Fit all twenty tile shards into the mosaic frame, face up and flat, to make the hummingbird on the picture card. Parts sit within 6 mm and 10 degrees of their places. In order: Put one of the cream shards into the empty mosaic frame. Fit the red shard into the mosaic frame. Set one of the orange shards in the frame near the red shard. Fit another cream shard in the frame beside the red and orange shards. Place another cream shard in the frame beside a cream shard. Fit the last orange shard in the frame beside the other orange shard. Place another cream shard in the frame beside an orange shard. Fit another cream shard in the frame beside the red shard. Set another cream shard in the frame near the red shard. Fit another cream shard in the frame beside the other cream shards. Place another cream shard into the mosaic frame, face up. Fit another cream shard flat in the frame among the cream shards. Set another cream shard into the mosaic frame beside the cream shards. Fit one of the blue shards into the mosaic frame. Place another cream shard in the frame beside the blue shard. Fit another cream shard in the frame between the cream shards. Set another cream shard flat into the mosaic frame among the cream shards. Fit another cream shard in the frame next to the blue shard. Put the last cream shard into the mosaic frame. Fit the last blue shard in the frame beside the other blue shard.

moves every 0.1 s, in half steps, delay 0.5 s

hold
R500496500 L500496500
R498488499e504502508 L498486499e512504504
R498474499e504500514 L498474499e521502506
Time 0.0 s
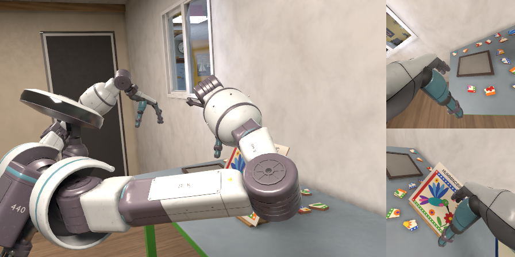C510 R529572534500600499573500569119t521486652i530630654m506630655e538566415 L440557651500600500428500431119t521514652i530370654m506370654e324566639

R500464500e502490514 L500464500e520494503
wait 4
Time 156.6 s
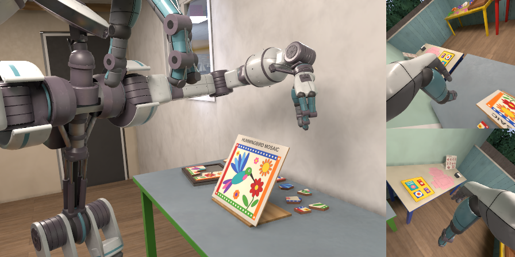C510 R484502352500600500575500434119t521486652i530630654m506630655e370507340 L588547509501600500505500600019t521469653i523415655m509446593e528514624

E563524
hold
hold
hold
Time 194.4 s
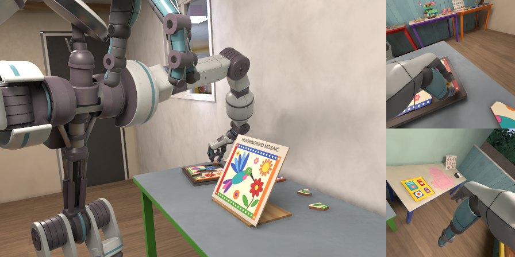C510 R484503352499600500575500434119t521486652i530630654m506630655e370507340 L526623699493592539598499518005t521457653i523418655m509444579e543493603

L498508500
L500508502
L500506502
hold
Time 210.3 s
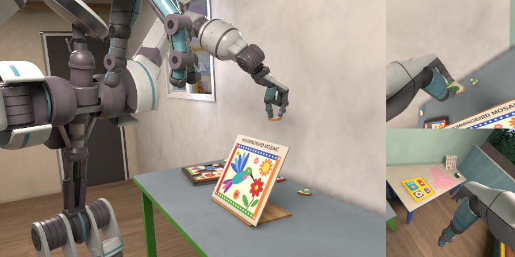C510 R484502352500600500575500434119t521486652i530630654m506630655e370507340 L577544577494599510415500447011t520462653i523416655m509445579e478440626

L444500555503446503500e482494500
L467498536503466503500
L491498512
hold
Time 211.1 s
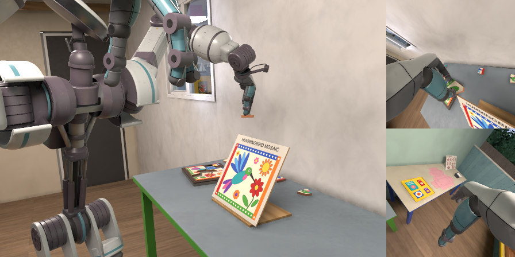C510 R483502352500600500575500434119t521486652i530630654m506630655e370507340 L556544598489599503470500404011t520461653i523416655m509445579e468446634

L450512550500452500500
L439524560500442500500
L436538563500440500500
L437554561502438500500e489504504
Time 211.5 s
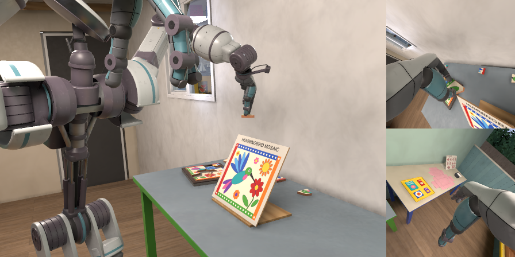C510 R484503352500600500575500434119t521486652i530630654m506630655e370507340 L556544598488599504471500404011t520461653i523416655m509445579e469446633

L437566561502438502500e496510507
L437576561502438502500e500512510
L436582563502438500500e501516513
L436588563502440500500
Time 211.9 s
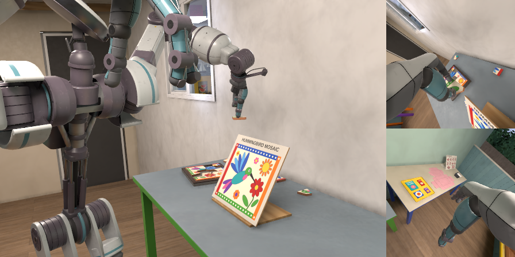C510 R484502352500600500575500434119t521486652i530630654m506630655e370507340 L546548608488599499504500400011t520461653i523416655m509445579e465444633

L437592561500440502500
L435596559500440502500e508532520
L437598561502440500500e505538524
L437596561502440500500e505540524
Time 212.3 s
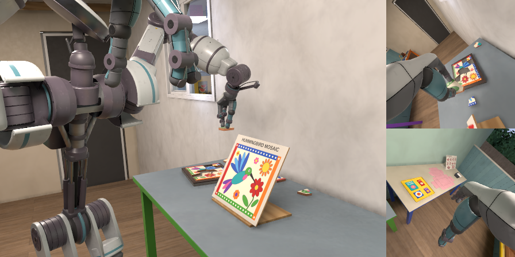C510 R484502352500600500575500434119t521486652i530630654m506630655e370507340 L530565623490599494553500415011t520462653i523416655m509445579e463447635

L437594561502440500500e510536521
L437590559502440500500e539514499
L440586556500444500500e574498480
L448576550502452500500e588500473
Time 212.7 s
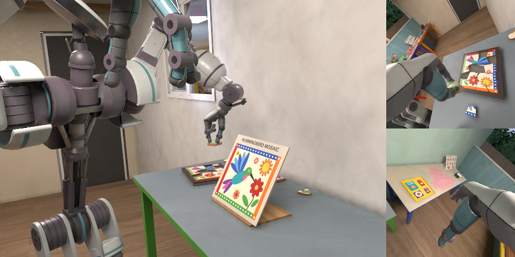C510 R484503352500600500575500434119t521486652i530630654m506630655e370507340 L517586636493599489585500447011t520461653i523416655m509445579e464453639

L460566540502460500500e568518489
L473558527502474500500e540532503
L484546517500486500500
L490534508500494500500
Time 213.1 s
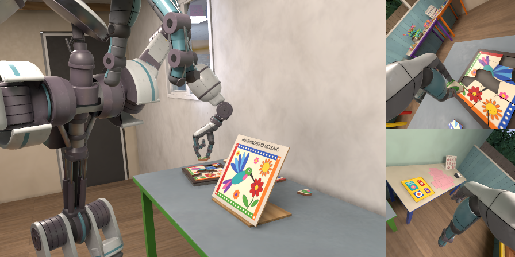C510 R483503352500600500575500434119t521486652i530630654m506630655e370507340 L503607649498599487599500488011t521461653i523416655m509445579e473458640

L498520502
L500508498
hold
hold
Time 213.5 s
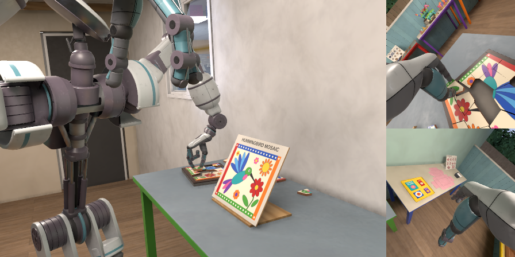C510 R484503352500600500575500434119t521486652i530630654m506630655e370507340 L497620655500599488600501510011t521461653i523416655m509445579e483463640

hold
L500500502
hold
hold
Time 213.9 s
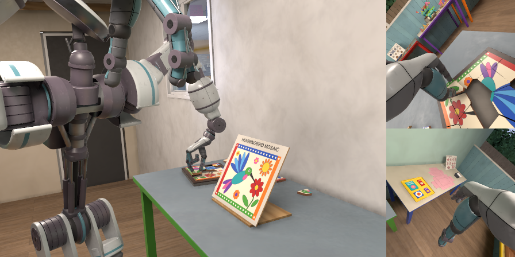C510 R484503352500600500575500434119t521486652i530630654m506630655e370507340 L496623655501599488599501510011t521461653i523416655m509445579e484466640

hold
L500504498
L500508498500498500500
L500512500
